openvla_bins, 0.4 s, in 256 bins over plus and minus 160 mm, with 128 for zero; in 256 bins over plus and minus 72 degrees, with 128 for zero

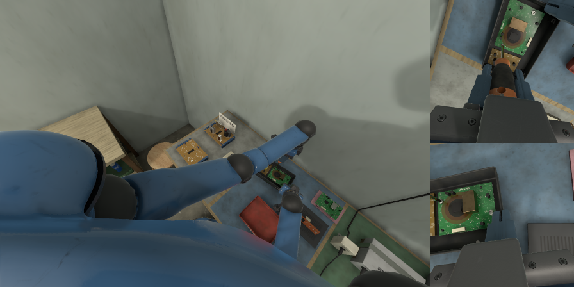R 403 241 776, 43 -1 90, 76 53 -36, 2. L 353 72 749, 0 57 82, -49 72 -49, 33. Base. Camera 1622, 0 -56 -83

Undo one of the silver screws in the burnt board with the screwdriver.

128 128 128 128 128 128 1 128 129 127 128 78 56 62 128 128 128
